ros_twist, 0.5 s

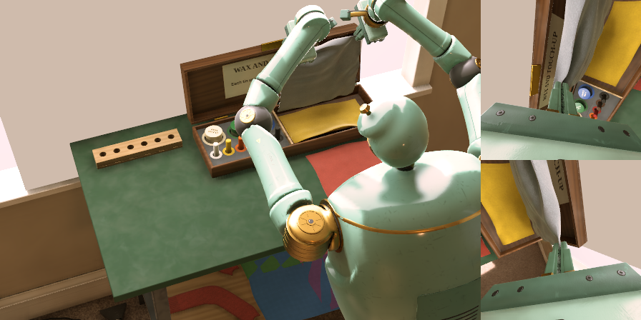R 699 -156 1060, 54 1 -84, 84 0 54, 3. L 701 46 1044, 54 1 -84, -84 1 -54, 2. Base. Camera -755 707 2272, 66 -23 -72, -34 -94 -2

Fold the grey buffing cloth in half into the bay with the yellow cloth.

right_twist: {linear: {x: 0.000, y: 0.000, z: -0.010}, angular: {x: 0.00, y: 0.02, z: 0.00}}
right_gripper: {position: 0.003}
left_twist: {linear: {x: 0.000, y: -0.002, z: -0.016}, angular: {x: 0.00, y: 0.02, z: 0.00}}
left_gripper: {position: 0.005}
cmd_vel: {linear: {x: 0.000, y: 0.000}, angular: {z: 0.000}}
